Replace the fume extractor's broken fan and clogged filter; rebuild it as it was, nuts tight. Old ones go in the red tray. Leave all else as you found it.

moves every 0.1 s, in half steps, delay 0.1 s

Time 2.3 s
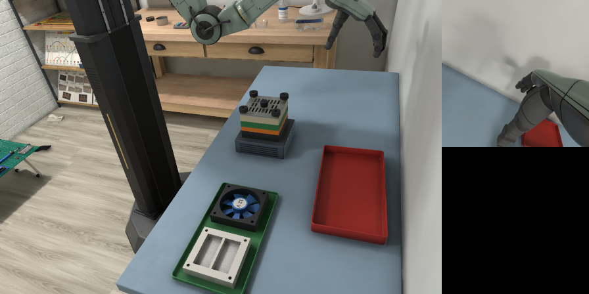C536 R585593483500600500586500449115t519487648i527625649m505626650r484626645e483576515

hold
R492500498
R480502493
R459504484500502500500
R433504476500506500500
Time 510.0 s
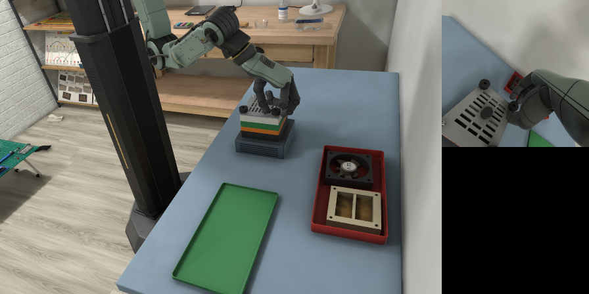C536 R524616445500600499597500474029t520532648i531580650m508580649r487548579e445592513

R499500498503420501500t500504500i500495500m500496500
R502500499503420501500m500496500
R502500499501430502500t500503500i500497500m500496500
R500500500501456502500t500499500i499500500m499500500
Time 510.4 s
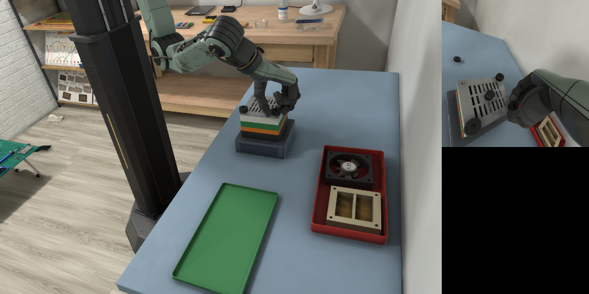C536 R524616445501600500594499533021t520535648i531575650m508576649r487548580e451588500

R498500501503506501500t500507498i499496499m499498499r500501499
R498500501501548502500t502521494i498490497m499492497r500500497
R499500503501572502500t504532488i498484494m500486494r500500496
R499500503500580500500t505532488i498483494m500486494
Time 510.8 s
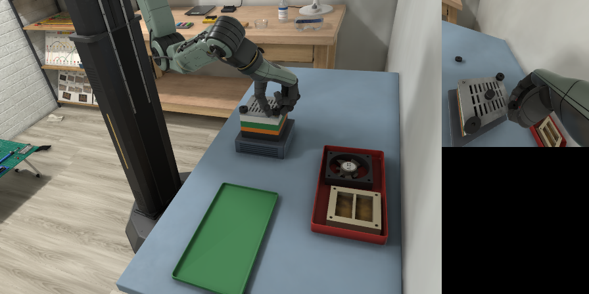C536 R524616445500600500598500521016t519538648i531574650m507573649r487548578e452587499

R500500504500580500500t505530488i497483494r500500497
R502500503500578500500t505528490i497484495r500500497
R502500503498574501500t505525491i497486495m499488495r500500497
R502500503498570501500t505522492i498488496m499490496r500501497
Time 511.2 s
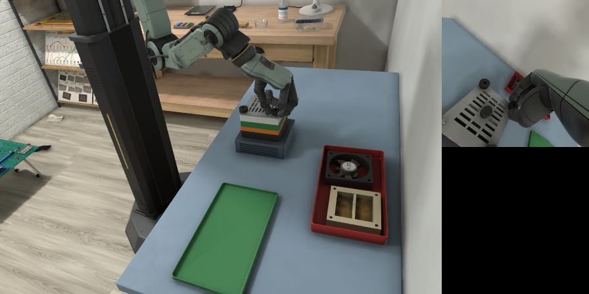C536 R524616445500600501593500462015t518538648i531573650m508573649r487548573e445591512

R502500503498566501500t505519494i498490497m499492497r500501497
R501500502498566501500t505516495i498491497m500493497r500501497
R501500502500568500500t505514496i498492497m500494498r500501497
R501500502500570500500t504513496r500501498
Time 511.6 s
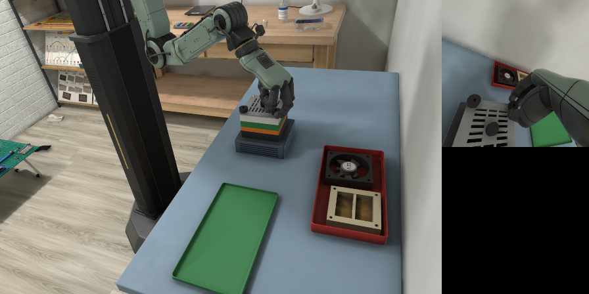C536 R524616445500600501562500422016t519538648i531573650m508573649r487550570e443593519

R504500502498570501500t504514496r500502498
R504500502498570501500t504516495i498490497m500493497
R503500501498574501500t504518495i498489497m500492497
R503500501501576502500t503513497i499492498m500494498
